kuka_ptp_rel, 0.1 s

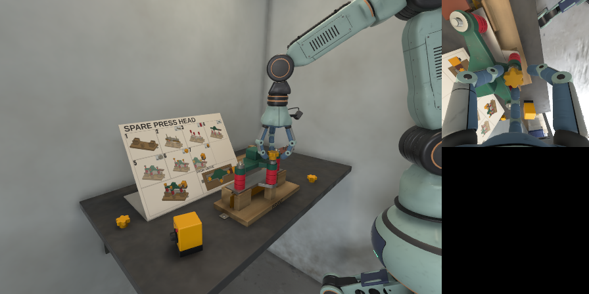R joints -12 -1 115 -3 55 -100, 360 76 178, 0 0 -100, -40 91 0, 47, tips 0 -31 146, 27 16 146, -27 16 146. Torso joints 188. Base. Camera 210 729 391, 44 -85 -29, -89 -46 1

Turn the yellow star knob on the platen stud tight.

PTP_REL {A1 0.04, A2 0.04, A3 -0.05, A4 0.02, A5 -0.06, A6 -10.98}
GRIP(46.6)
